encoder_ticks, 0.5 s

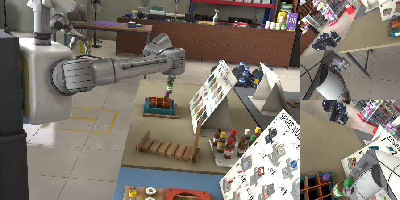R joints 92 29 -78 83 61 -74 73, 764 42 184, -1 0 -100, 100 8 -1, 6, tips 16 35 134, 17 67 136, 7 48 68, -11 47 60. L joints 1 73 34 133 78 -97 33, 453 501 246, 0 0 -100, -100 0 0, 104, tips 9 10 133, 25 -112 135, 7 -113 135, -11 -113 131. Torso joints 631. Base. Camera -430 -1271 655, 60 74 -32, 79 -61 7
3092,2381,1163,2997,2740,1211,2883,6,16,35,134,17,67,136,7,48,68,-11,47,60,2063,2881,2440,3560,2936,939,2420,104,9,10,133,25,-112,135,7,-113,135,-11,-113,131,631,0,0,2048

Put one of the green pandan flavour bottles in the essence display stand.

3071,2333,1150,2948,2708,1240,2888,0,17,50,129,19,52,131,7,48,69,-11,47,60,2063,2881,2440,3561,2937,939,2421,104,9,10,133,25,-112,135,7,-113,135,-11,-113,131,631,0,0,2048
